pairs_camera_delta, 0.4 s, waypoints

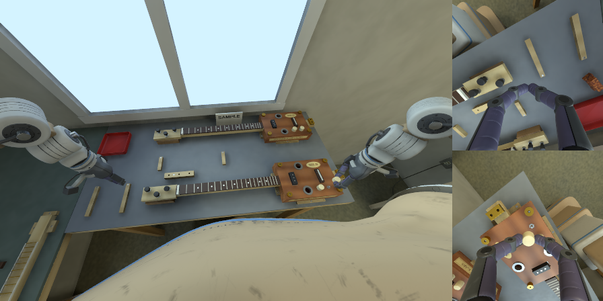R 415 106 560, 1 54 84, -51 73 -46, 16, tips 0 -15 145, 0 17 145. L -387 113 542, 0 54 84, -96 -25 16, 0, tips 0 9 145, 0 -5 146. Base. Head -14 57. Camera 644, 0 -54 -84

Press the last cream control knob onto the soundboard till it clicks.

R: position x=-2 y=+12 z=+2 rotation rx=-0.1 ry=-0.7 rz=-0.1 grip=-14 thumb thumb_x=+0 thumb_y=+11 thumb_z=-5 index index_x=+0 index_y=-18 index_z=-7 | L: position x=+0 y=+0 z=+0 rotation rx=+0.0 ry=+0.1 rz=+0.0 thumb thumb_x=+0 thumb_y=-2 thumb_z=-1 index index_x=+0 index_y=+4 index_z=-1 | base forward=+0 left=+0 turn_left=+0.0 | head pan=+0.1 tilt=+0.0
